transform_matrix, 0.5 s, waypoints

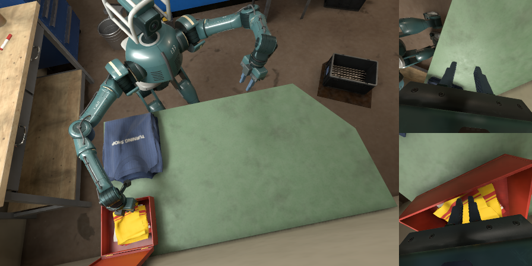R 541 -562 851, 15 -13 -98, 65 76 0, 13. L 483 198 1064, -5 -27 -96, 99 -17 -1, 40. Base. Camera 824 -266 1843, -34 18 -92, 63 77 -8
right matrix: -0.749 0.646 0.150 0.541 0.633 0.763 -0.127 -0.562 -0.196 -0.001 -0.981 0.851; gripper: 0.013
left matrix: 0.160 0.986 -0.051 0.483 0.949 -0.168 -0.266 0.198 -0.271 -0.006 -0.963 1.064; gripper: 0.040
base: 0.000 0.000 0.000

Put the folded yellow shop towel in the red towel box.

right matrix: -0.743 0.653 0.148 0.541 0.640 0.758 -0.129 -0.559 -0.197 -0.001 -0.981 0.833
left matrix: 0.161 0.986 -0.051 0.483 0.949 -0.168 -0.266 0.198 -0.271 -0.006 -0.963 1.064
